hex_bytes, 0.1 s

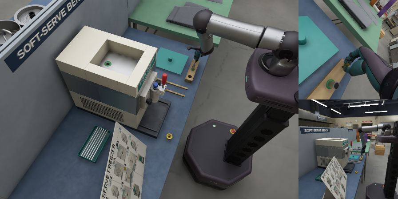R 378 1124 1089, -1 100 -1, 12 1 99, 8, tips 15 34 125, 24 57 126, 6 58 126, -10 41 66, -22 39 60. Base. Camera 1188, 3 83 55, 100 -4 0

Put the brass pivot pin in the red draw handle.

800800800800800800FFF8008008008008008008007E0801800800800800800800800800800
